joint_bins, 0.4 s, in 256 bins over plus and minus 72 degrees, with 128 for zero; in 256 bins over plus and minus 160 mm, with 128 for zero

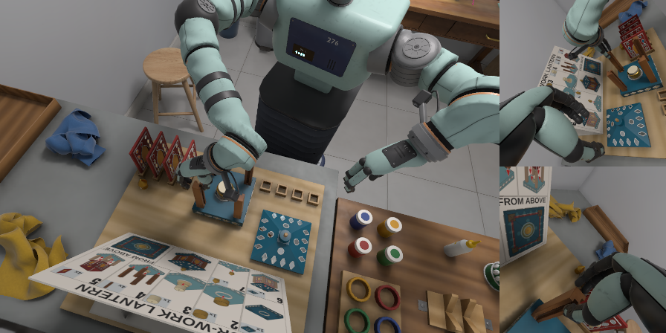R joints 116 25 -101 63 128 -121 170, 610 -72 962, 2 0 -100, 34 -94 1, 27, tips 12 20 105, 18 59 106, 3 59 106. L joints 77 84 -33 113 127 -91 40, 484 234 1104, 0 0 -100, -77 64 0, 39, tips 12 -14 105, 18 -65 106, 3 -65 106. Torso joints 196. Base. Camera 807 140 1543, -46 -20 -87, -50 86 7

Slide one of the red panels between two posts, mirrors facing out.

134 141 123 143 133 129 129 67 128 131 128 128 125 128 128 126 128 128 128 128 128 127 128 128 123 128 128 128 128 128 128 128 128 128 129 128 128 128
